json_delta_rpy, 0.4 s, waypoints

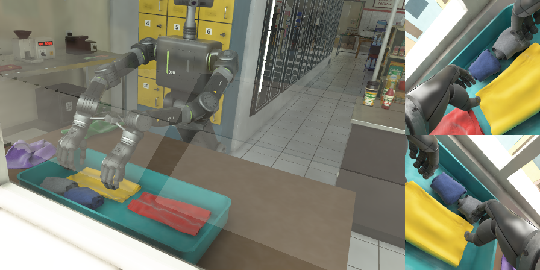R 688 -41 878, -5 -1 -100, 99 12 -5, 34, tips 15 22 124, 21 71 125, 4 71 125, -13 71 122, -28 73 109. L 695 143 876, -5 0 -100, -99 12 5, 33, tips 15 -23 124, 21 -71 126, 4 -71 125, -13 -72 122, -28 -74 109. Base. Camera 1428 805 1463, -83 -40 -38, -46 88 9

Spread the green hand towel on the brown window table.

{"right": {"position": {"x": -37.7, "y": -1.0, "z": 60.1}, "rotation": {"roll": 0.1, "pitch": 0.2, "yaw": 0.0}, "thumb": {"thumb_x": -0.1, "thumb_y": 0.1, "thumb_z": 0.0}, "index": {"index_x": 0.0, "index_y": -0.1, "index_z": 0.0}, "middle": {"middle_x": 0.4, "middle_y": 0.8, "middle_z": -0.3}, "ring": {"ring_x": -0.2, "ring_y": 0.1, "ring_z": -0.4}, "little": {"little_x": 0.0, "little_y": -0.7, "little_z": 0.0}}, "left": {"position": {"x": -38.2, "y": -0.6, "z": 60.4}, "rotation": {"roll": -0.1, "pitch": 0.1, "yaw": 0.0}, "thumb": {"thumb_x": -0.1, "thumb_y": -0.1, "thumb_z": 0.0}, "index": {"index_x": 0.0, "index_y": 0.1, "index_z": 0.0}, "middle": {"middle_x": -0.1, "middle_y": -0.6, "middle_z": -0.3}, "ring": {"ring_x": -0.4, "ring_y": 0.5, "ring_z": 0.1}, "little": {"little_x": 0.1, "little_y": -0.2, "little_z": 0.0}}, "base": {"forward": -0.1, "left": 0.1, "turn_left": 0.0}}
